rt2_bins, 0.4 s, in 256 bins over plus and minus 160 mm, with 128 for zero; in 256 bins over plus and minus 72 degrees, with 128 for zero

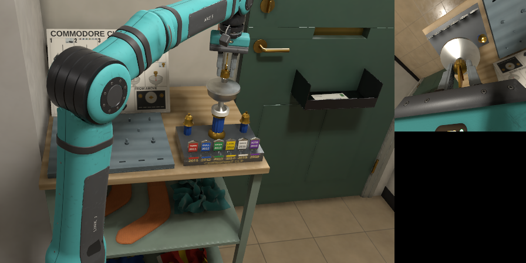R 619 -315 1050, 0 0 -100, -1 100 0, 27. Camera -502 -244 1590, 82 0 -57, 5 -100 8

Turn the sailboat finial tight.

0 128 128 128 128 128 47 206
